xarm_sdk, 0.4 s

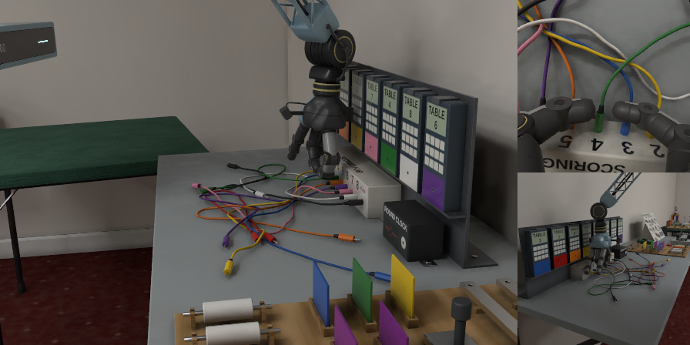R 779 127 39, -8 -2 -100, -26 96 0, 18, tips 0 -21 157, 30 124 157, 0 20 160, -30 124 158. Base. Camera 704 -1193 411, -5 96 -27, 100 4 -3
arm.set_servo_cartesian([779.2, 127.0, 38.6, -180.0, -4.7, -164.6])
arm.set_gripper_position(99)
arm.move_thumb(0.0, -21.4, 157.5)
arm.move_index(30.3, 124.5, 156.9)
arm.move_middle(0.0, 19.6, 159.7)
arm.move_ring(-30.3, 123.8, 157.8)
base.move(0.0, 0.0, 0.0)

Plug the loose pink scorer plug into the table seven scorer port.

arm.set_servo_cartesian([768.6, 124.9, 49.5, -180.0, -4.7, -164.7])
arm.set_gripper_position(91)
arm.move_middle(0.0, 19.3, 159.7)
arm.move_ring(-30.3, 125.8, 156.1)
